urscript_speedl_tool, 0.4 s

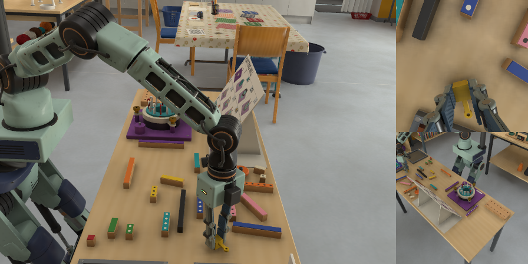R 72 653 714, 0 100 -1, 79 1 62, 23. Base. Camera 686, 2 46 89, 100 -4 0

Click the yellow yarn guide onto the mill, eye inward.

speedl(in_tool([0.120, 0.072, -0.114, -0.01, 0.00, 0.63]), a=5)
rq_move(255)
set_base([0.000, 0.000, 0.000])
